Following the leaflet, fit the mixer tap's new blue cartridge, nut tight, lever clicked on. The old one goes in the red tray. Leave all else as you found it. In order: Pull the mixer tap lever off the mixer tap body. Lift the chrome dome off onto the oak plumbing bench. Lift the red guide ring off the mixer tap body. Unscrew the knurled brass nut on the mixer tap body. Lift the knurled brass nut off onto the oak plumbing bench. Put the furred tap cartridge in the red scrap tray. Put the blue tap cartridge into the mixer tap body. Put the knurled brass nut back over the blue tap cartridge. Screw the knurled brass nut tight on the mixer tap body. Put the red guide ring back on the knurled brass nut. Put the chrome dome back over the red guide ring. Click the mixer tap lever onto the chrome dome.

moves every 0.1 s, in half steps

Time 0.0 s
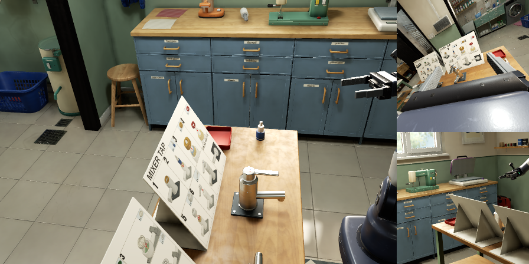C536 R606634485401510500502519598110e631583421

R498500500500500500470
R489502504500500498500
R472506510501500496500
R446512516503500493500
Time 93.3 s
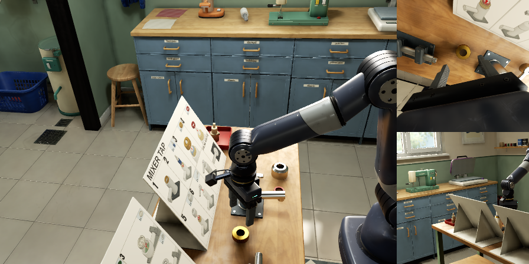C536 R518693412499600498452501587071e589587407

R502584500
R502564502
R502542502
R502518500
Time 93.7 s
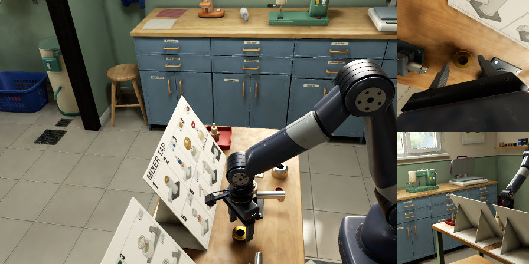C536 R518707412500600500451500587071e580591408

R502504500
hold
hold
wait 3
R500512502
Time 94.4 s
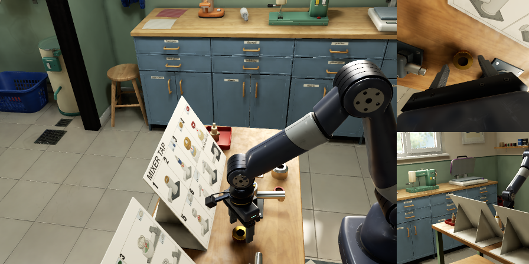C536 R518708412500600500451500587071e580592408

R500524502
R502526500
R502522500
R502512500
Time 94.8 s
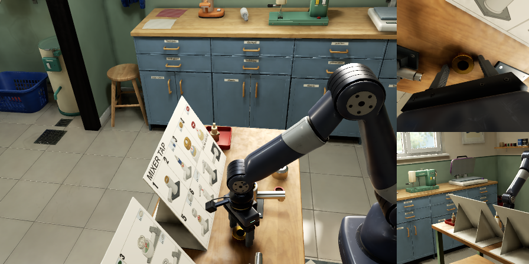C536 R518713412500600500451500587071e576593408

hold
hold
R500500502500500500460
R500500502500500500460
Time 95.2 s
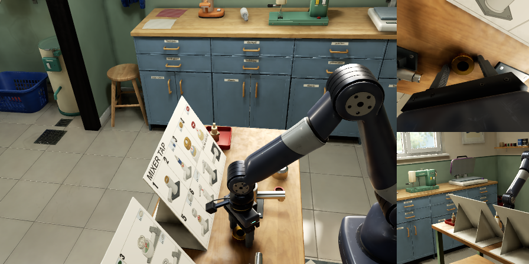C536 R518714412500600501451499587065e576594408

R500500500498500500460
R502500500498500500460
R502500500500500500460
R502500500500500498490
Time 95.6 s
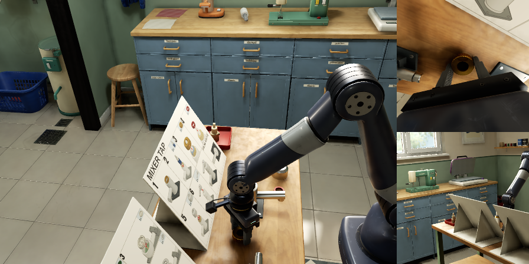C536 R518714412500600500451500587049e576594408

R502500500500500498490
R502500502500500500490
hold
hold
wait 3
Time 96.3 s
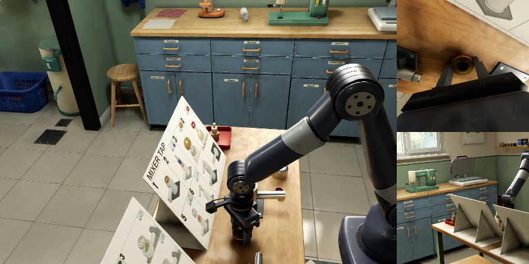C536 R518714412500600500451500587049e576594408

R500488500500496500500
R500474500500490500500
R500458500500480500500
R502448502500470500500
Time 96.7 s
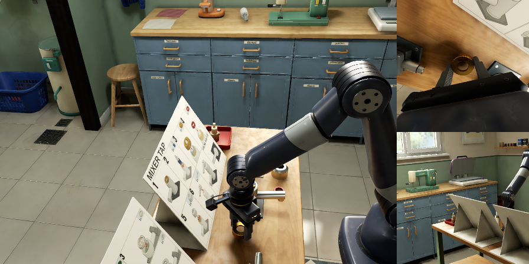C536 R518709412500600500444500583049e579592408

R502442502498466500500
R501442504498466500500
R501442506500464500500
R504444509500464498500
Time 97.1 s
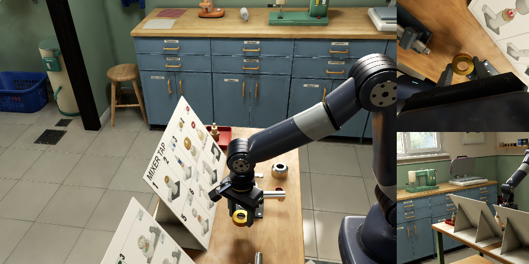C536 R518695412500600500422500562049e587588407

R505444515500464498500
R506446519498464500500
R507448521498464500500
R507448525500466500500
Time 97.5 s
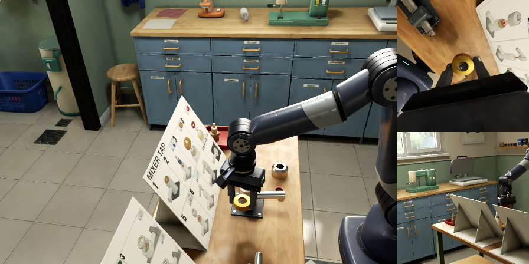C536 R519685416500600499409500542049e593586408

R508452527500466500500
R509458531500464500500
R509462535500464500500
R512468536500464500500
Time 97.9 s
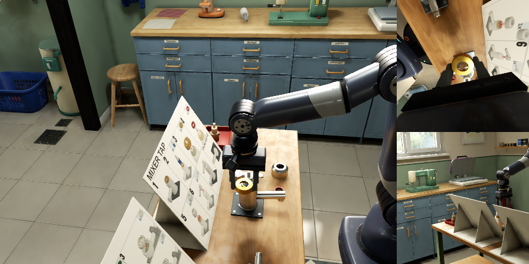C536 R521674424500600500401500512049e598585409

R512474538498464500500
R511480543498466500500
R514484548500466500500
R515490550500464500500
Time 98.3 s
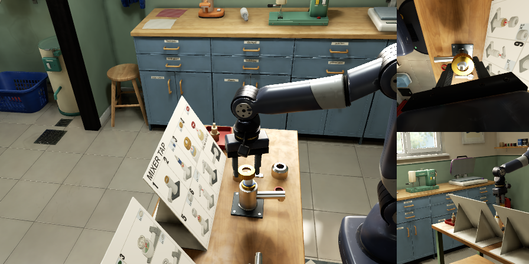C536 R524670433500600500401500486049e600584411

R514498548500464500500
R514510544500464500500
R509524531500466500500
R506536519500466500500
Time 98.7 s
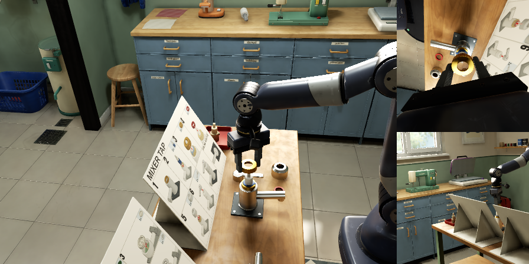C536 R526673441500600499407500463049e599585413

R504542507500472500500
R502546502500480500500
R500538500500490500500
R500528500
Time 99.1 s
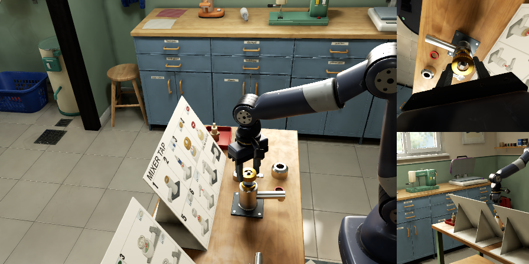C536 R526682442500600500414500449049e596586415

R502514500
hold
hold
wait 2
R502508500
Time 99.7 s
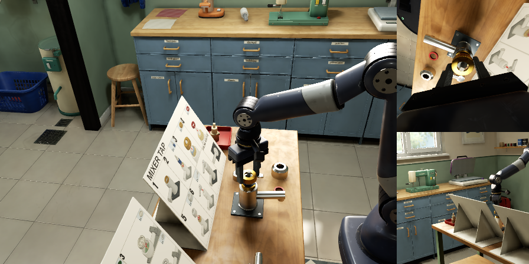C536 R526684442500600500414500449049e595586415

R502518500
R502520500
R500518500
R500516500
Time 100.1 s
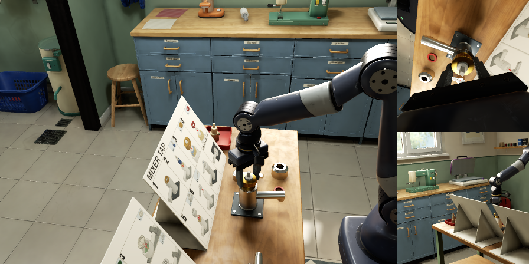C536 R526688442500600500414500449049e593587416

R502514502
hold
R500502502
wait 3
R500504502500506502500
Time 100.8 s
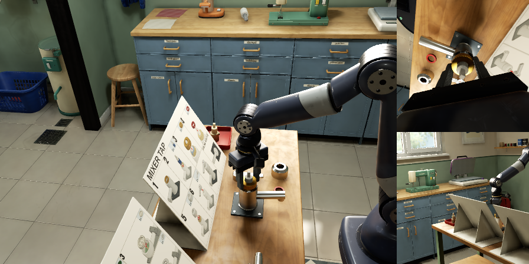C536 R526690442500600500414500449049e593587416

R500504502502542500500
R500504502502580500500
R500504502502598500500
R500504502502602500500
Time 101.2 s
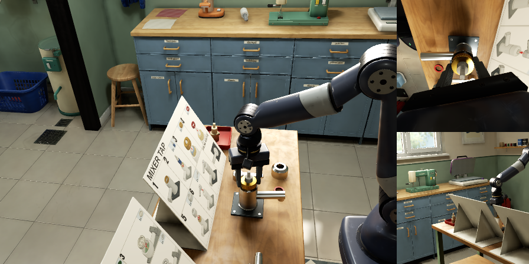C536 R526690442500600499400500495049e593587416

R500502502504602499500
R500502502503602497500
R500502502502600498500
R500502500502602498500
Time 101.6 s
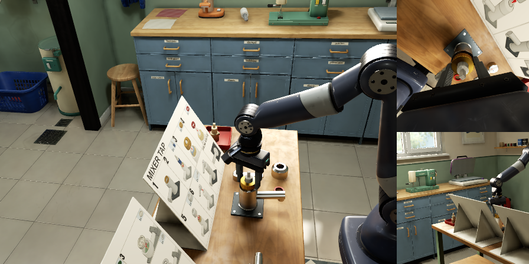C536 R526690442499600500418500558049e593587416

R498502502502602498500
R498502502502602498500
R498502502502600500500
R498502502502594500500
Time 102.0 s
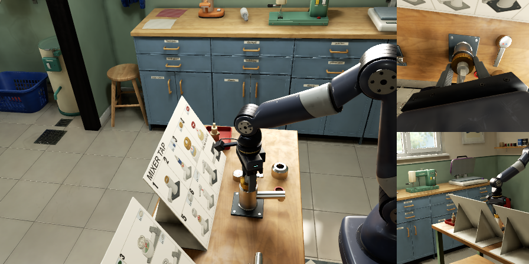C536 R526690442500600500489500599049e593587416

R498498502502560500500
R498496502502524500500
hold
hold
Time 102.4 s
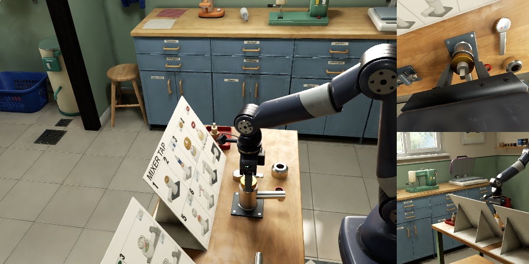C536 R526690442500600499516501599049e593587416

R498496502502500500510
R498496502502500500508
hold
hold
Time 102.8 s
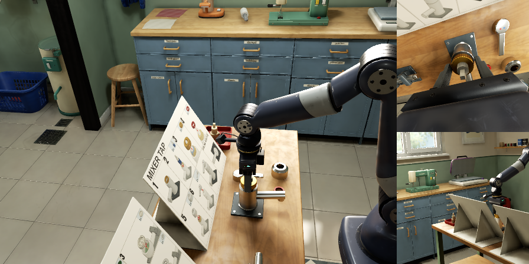C536 R526689442500600500516500599057e593587416

hold
R502506502
R502512502500492500500
R502508500498454500500
R502502500498412502500
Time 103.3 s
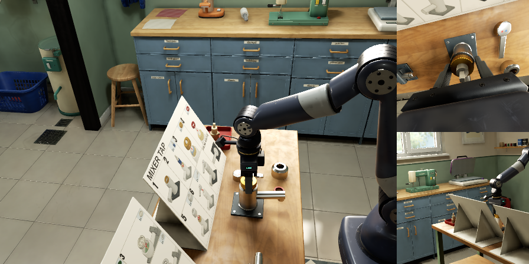C536 R526691442500600500501500600057e592587416

R500498502498392502500
R500498502498390500500
R500500500498388500500
R502500500498390500500
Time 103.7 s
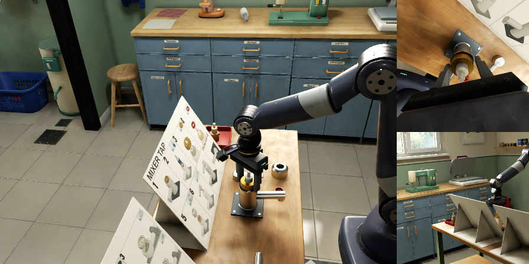C536 R526691442500600500428500569057e592587416

R502498500498390500500
R500498500498390500500
R500500500498390502500
R502500500498390500500
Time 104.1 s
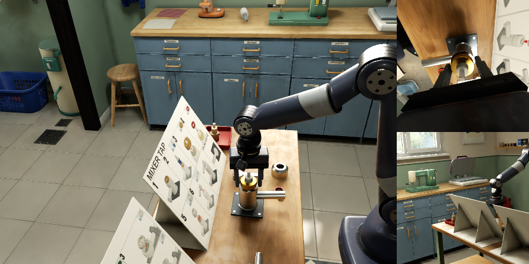C536 R526691442500600500400500494057e593587416

R502500500498388500500
R500500500498390500500
R500498502498390500500
R500498502498390500500
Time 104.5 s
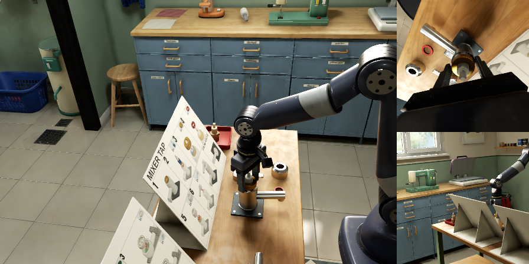C536 R526691442500600500431500428057e592587416

R502500500498392500500
R502500500498390500500
R500498500498390500500
R500498500498386500500
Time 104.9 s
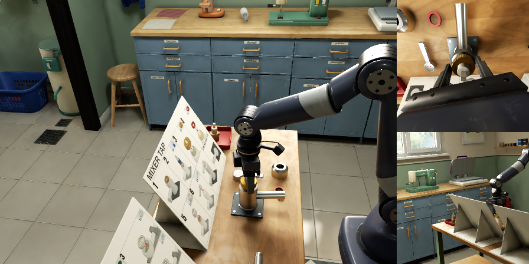C536 R526691442500600500517500401057e592587416

R502500500498390500500
R502500500498390500500
R500500500498388502500
R500500500498388502500
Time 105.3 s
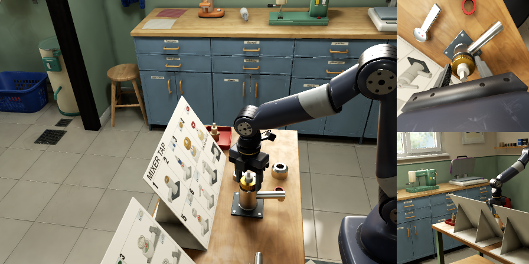C536 R526691442500600500578500437057e592587416

R502498502498390500500
R502498502498390500500
R500500500498392500500
R500500500498390500500
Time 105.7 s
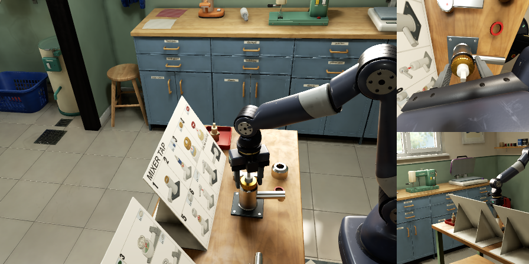C536 R526691442500600500597500526057e592587416

R500500500498388502500
R502500500498396502500
R502498500500434500500
R500498500500478500500
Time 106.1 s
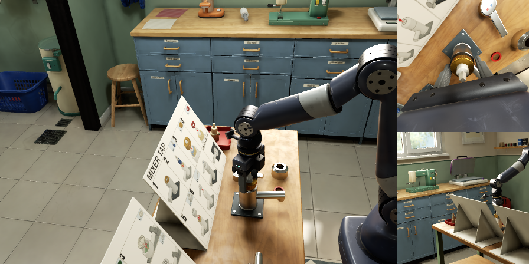C536 R526691442500600500558500582057e592587416

hold
R502500502500500500460
R502500502500500500460
R502500500500500500460
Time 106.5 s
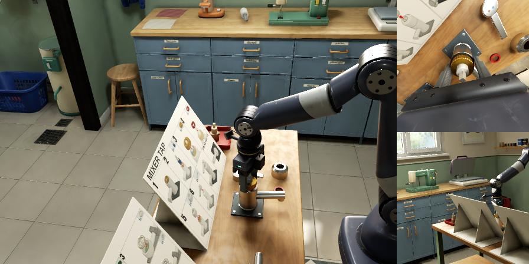C536 R526691442500600500556500583050e592587416

R502498502500500500460
R502498502500508500490
R502498502502548500490
R502498502502588500490
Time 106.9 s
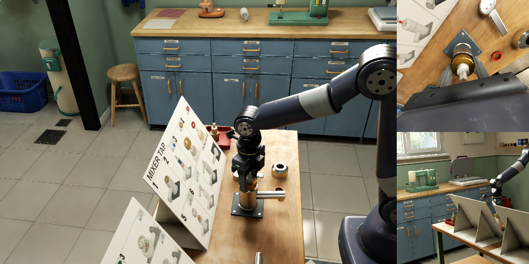C536 R526691442500600500568500573049e593587416

R502498502502606500500
R502498502502610498500
R502498502503612497500
R502498502503608497500
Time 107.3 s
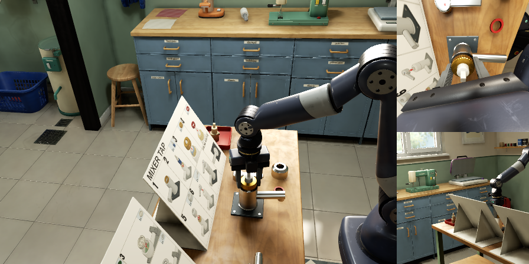C536 R526691442499600499600501500049e593587416

R502498502502610498500
R502498502501610496500
R500498502501612496500
R500498502502612498500
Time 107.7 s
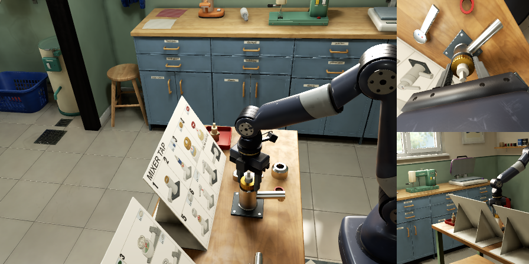C536 R526691442499600500575501434049e593587416

R500498502502612498500
R500498502500608498500
R500498502502610498500
R500498502502612498500
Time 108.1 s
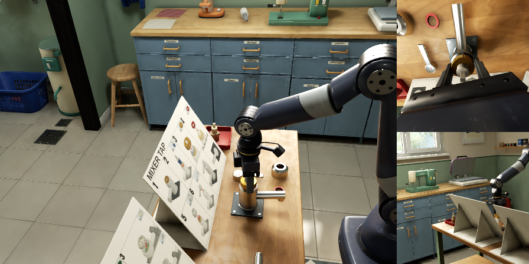C536 R526691442500600500491500400049e593587416

R500498502502610500500
R501498504502610500500
R501498504504612499500
R501498504503612497500
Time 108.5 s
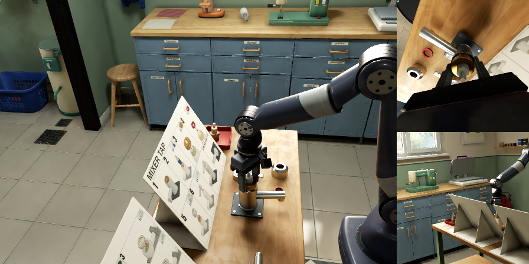C536 R526691442499600499420499440049e593587416

R501498504503612497500
R501498504503610497500
R501498504503612495500
R501496504503610495500
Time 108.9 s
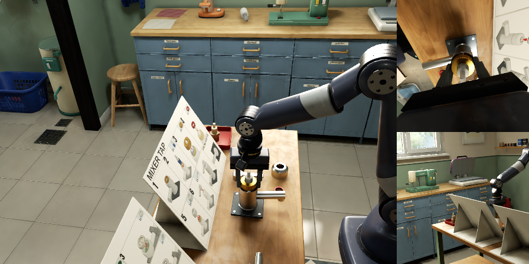C536 R526691442498600499400498509049e593587416

R503496503503610495500
R503496503501610496500
R503496503501610496500
R503496503502610498500
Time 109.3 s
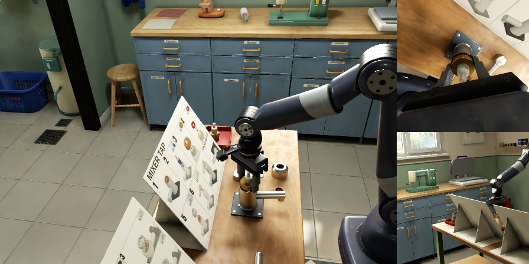C536 R526691442499600500448499585049e593587416

R503496503502610498500
R503496503500602498500
R503496503500566498500
hold
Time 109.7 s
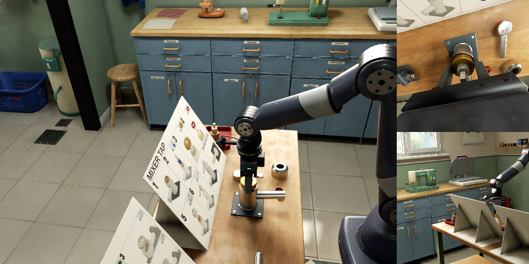C536 R526692442500600500514500599049e592587416

R503496503500504500500
hold
hold
R503496503500498500510
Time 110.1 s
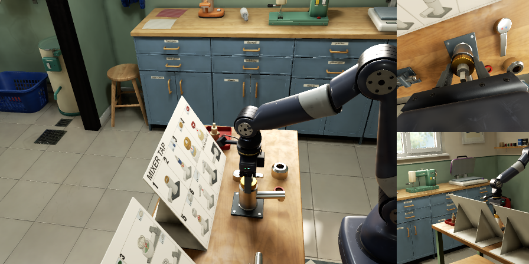C536 R526692442500600500516500599049e592587416

R503496503500498500508
R502498500500500500500
hold
R500500500500492500500
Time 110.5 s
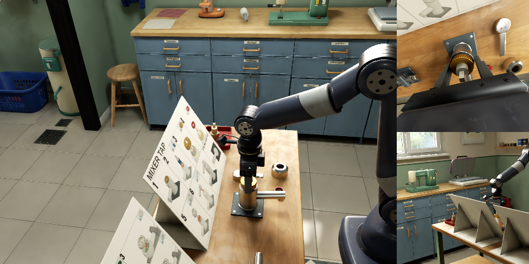C536 R526691442500600500516500599057e593587416

R500498500500454500500
R500498500498412500500
R500500500498392500500
R502500502498388500500
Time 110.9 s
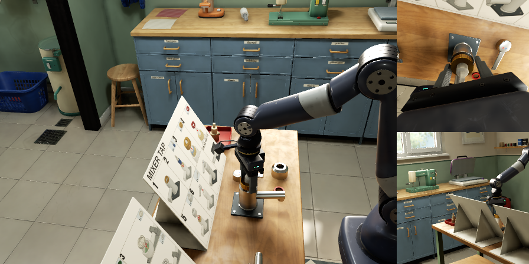C536 R526691442500600500462500592057e592587416

R502500500498390500500
R502498500498390500500
R500500500498388500500
R500500500498388502500
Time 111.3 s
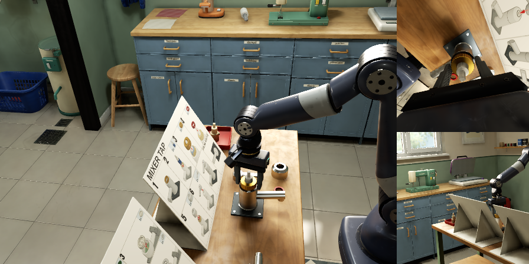C536 R526691442500600500410500543057e592587416

R500500500498390502500
R502498500498390500500
R502498502498392500500
R500498502498388500500
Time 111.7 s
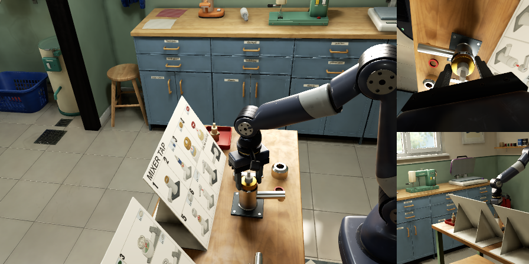C536 R526691442500600500412500453057e593587416

R500500500498390500500
R502500500498390500500
R502500500498390500500
R500498500498390500500
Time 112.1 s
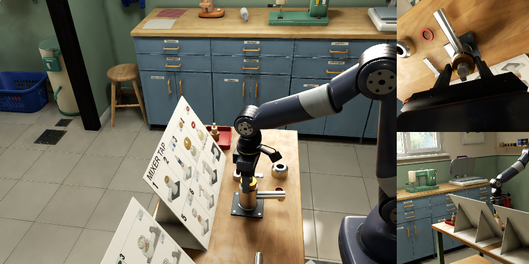C536 R526691442500600500466500406057e593587416

R500498500498390500500
R502500500498388500500
R502500502498390502500
R500500502498388502500
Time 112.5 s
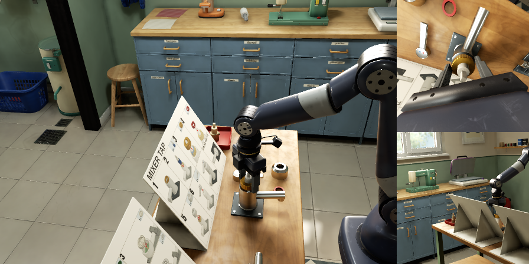C536 R526691442500600499555500417057e592587416

R500498500500390500500
R502498500500388500500
R502500500498390500500
R500500500498390500500
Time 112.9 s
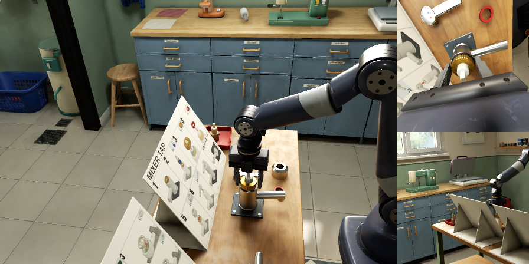C536 R526691442500600500597500475057e592587416

R500500500498390500500
R502498500498392500500
R502498500498390502500
R500500500498398502500
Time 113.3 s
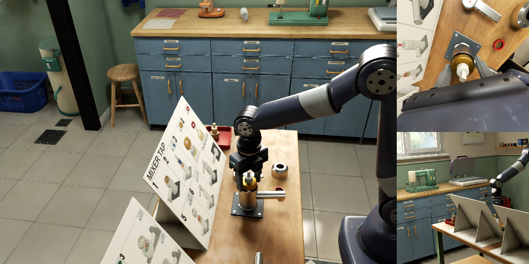C536 R526691442500600500584500555057e593587416

R500500502498436500500
hold
hold
R502498500500500500460
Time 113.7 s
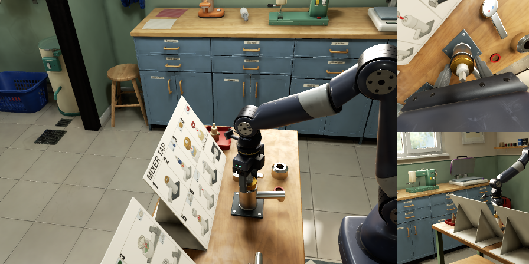C536 R526691442500600500557500582057e592587416

R502500500500500500460
R502500500500500500460
R502500502500500500460
R502500502500508500490
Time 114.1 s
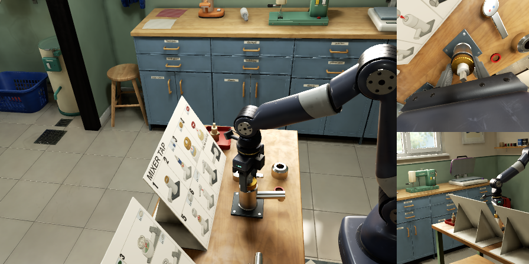C536 R526691442500600500556500583049e592587416

R502500502502548500490
R502500502502588500490
R502500502502608500500
R502500502503610497500
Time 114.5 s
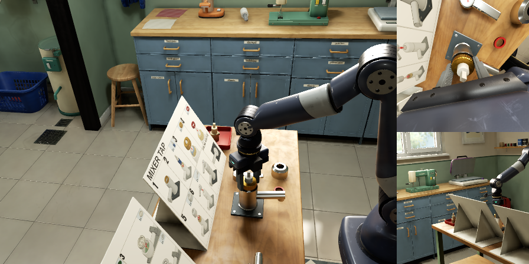C536 R526691442499600499591501541049e593587416

R502500502503612497500
R502500502503610497500
R502500502503612495500
R502500502501612496500
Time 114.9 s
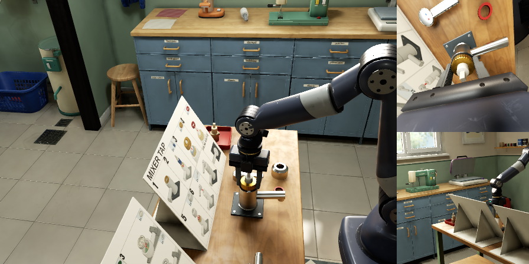C536 R526691442498600500591501459049e593587416

R500500502501610496500
R500500502501612496500
R500498502501610496500
R500498502500610498500
